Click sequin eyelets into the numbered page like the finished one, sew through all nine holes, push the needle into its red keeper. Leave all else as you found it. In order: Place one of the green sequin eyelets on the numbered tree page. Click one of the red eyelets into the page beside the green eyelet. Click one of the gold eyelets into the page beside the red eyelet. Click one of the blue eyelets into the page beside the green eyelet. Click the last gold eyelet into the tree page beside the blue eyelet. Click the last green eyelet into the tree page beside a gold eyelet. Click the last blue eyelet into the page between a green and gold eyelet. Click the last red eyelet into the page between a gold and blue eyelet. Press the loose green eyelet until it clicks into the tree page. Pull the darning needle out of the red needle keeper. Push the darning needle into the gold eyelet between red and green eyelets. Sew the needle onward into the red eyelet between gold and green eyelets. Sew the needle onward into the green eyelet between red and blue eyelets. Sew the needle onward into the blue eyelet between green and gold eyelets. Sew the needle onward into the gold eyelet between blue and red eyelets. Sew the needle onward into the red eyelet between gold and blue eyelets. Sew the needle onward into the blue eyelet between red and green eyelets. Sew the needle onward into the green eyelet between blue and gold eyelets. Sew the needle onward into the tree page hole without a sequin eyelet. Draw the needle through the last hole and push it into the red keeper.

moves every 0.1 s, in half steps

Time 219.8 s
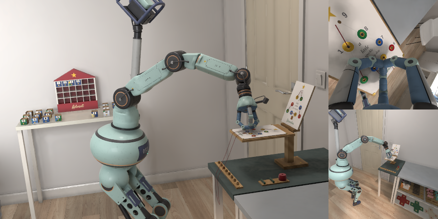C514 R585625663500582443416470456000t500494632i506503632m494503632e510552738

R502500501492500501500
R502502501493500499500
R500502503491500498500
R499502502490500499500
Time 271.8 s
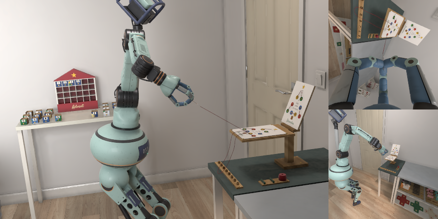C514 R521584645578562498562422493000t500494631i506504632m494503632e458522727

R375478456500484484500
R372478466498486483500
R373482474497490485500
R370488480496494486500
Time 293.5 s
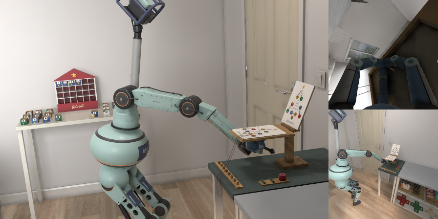C514 R595635652507459409499409541000t500495633i507503634m493504634e525611738

R499502504503502503500
R500504503503502503500
R499504502505502504500
R497508500503502505500
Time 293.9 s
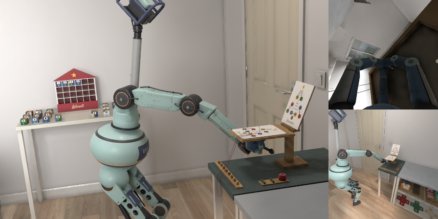C514 R595636653506461408502408539000t500495633i507504634m493504634e525610738

R500512497501504508500
R499518494502504510500
R498518496502504510500
R500518497505504509500
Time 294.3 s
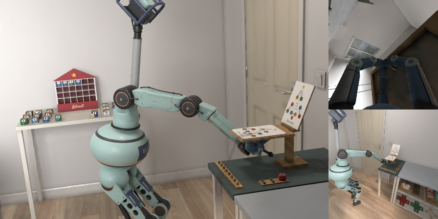C514 R595639652506464407510408537000t500495633i507504634m493504634e525612738

R500522497509502511500
R500522497511502509500
R500522497512502507500t500505497i493496495m507496495
R502522501513502506500t500505496i492496494m508496494
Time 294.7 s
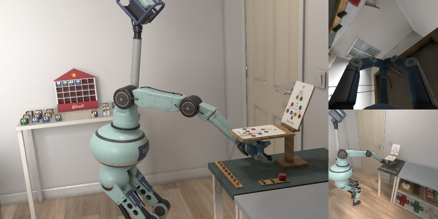C514 R595644651507470405516406531000t500495633i507504634m493504634e525611738

R500520503514500502500t500506496i491495494m509495494
R503516505513498497500i491495493m509495493
R508512506509496495500t500507495i490494492m510494492
R514510509508492494500i489494492
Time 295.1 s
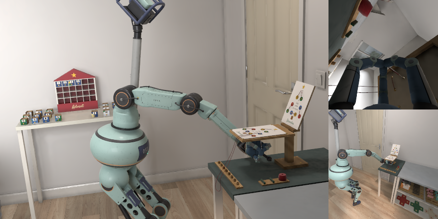C514 R596648652508480402516404521000t500495633i507504633m493504633e526609739

R518504510506488490500t500508494i489494491m511493491
R519500511503486487500i488493491m512493491
R519500511503486487500t500509494i487493490m512493490
R519500511503488490500t500509493i487493489m513492489
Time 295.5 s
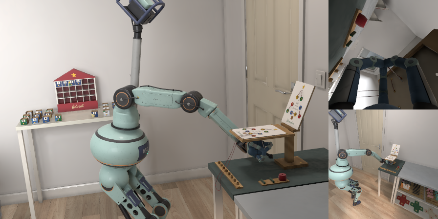C514 R600649655516482403505402519000t500495633i506504633m494504633e526606740

R521500510503488490500t500510493i487492489m513492489
R527502515503490490500t500510492i486492488m514492488
R531502518502492491500t500511492i485491487m514491487
R529504519m515491487
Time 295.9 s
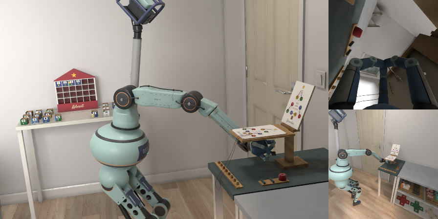C514 R606649658522483404497401517000t500495633i506504633m494504633e527607742

R523504514
R512502507
R503500503
hold
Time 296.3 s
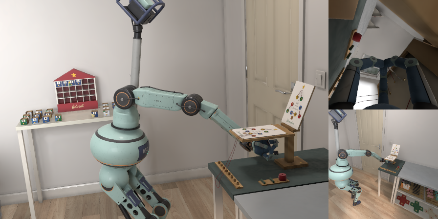C514 R609650660522483404496401517000t500495633i506504633m494504633e527611744

hold
hold
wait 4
R504494498
R507486495
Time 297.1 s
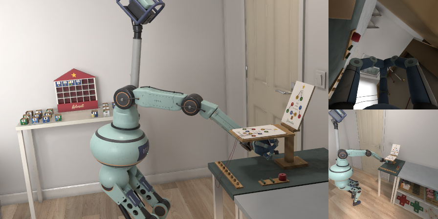C514 R610649660522483404496401517000t500495633i506504633m494504633e527611743

R504488495
R498492496
R497496497
R498496496
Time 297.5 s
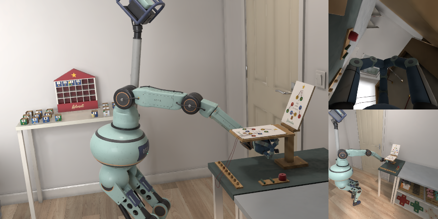C514 R609647659522483404496401517000t500495633i506504633m494504633e527609743

R498496496
hold
R499496502
hold
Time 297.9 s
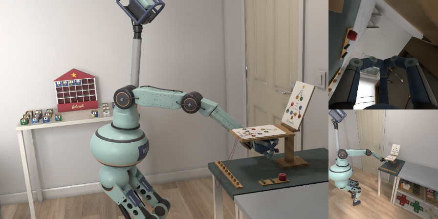C514 R609646659522483404496401517000t500495633i506504633m494504633e527608743

R500496503
hold
hold
hold
R497494500498500499500
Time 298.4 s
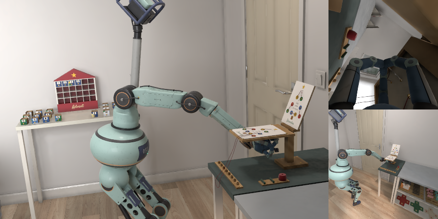C514 R609646659522483404496401517000t500495633i506504633m494504633e527607743

R493488502496500499500
R494486501493500499500
R496490499493498499500
R496492499491498498500
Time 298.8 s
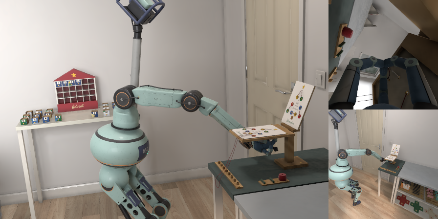C514 R608643659523479405495402521000t500495633i506504633m494504633e527606742

R494492498490500497500
R496492499490500497500
R496492499491500498500
R496490499490500499500
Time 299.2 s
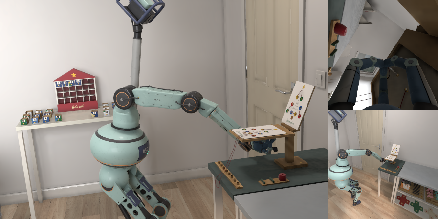C514 R607641659522471407493404528000t500495633i506504633m494504633e527608742

R496490499488500498500
R494492501490500497500
R494494501491498498500
R494492501490500497500
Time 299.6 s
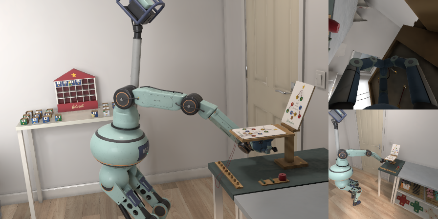C514 R606639659522464409492407535000t500495633i506504633m494504633e526610741

R497490500490500497500
R496492502491500498500
R496492502491500498500
R496492502493500499500
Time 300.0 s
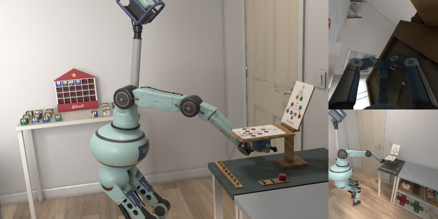C514 R605637659521457412490410541000t500495633i506504633m494504633e526613740

R496492502493500499500
R497490503493500499500
R497492503493500499500
R497492500494500498500
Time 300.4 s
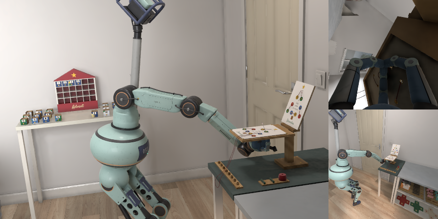C514 R604635660521453414489412546000t500495633i506504633m494504633e525613740

R500496497
R501498496
R501498496
R501500496
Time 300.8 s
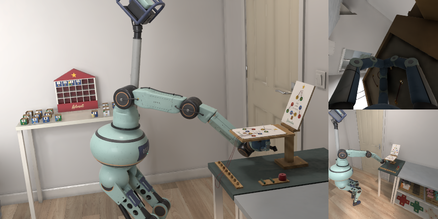C514 R604634659521452415488413547000t500495633i506504633m494504633e525614739

R502500494
hold
hold
hold
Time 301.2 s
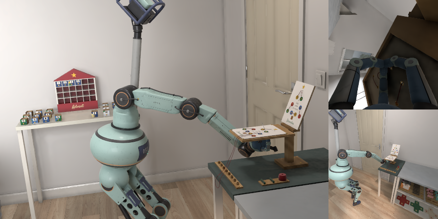C514 R604634659521451415488413547000t500495633i506504633m494504633e525615739

hold
hold
hold
R501500496
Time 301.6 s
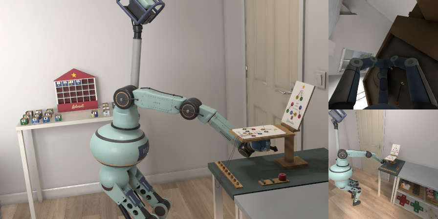C514 R604634659521451415488413547000t500495633i506504633m494504633e525615739

R502500494
hold
hold
hold
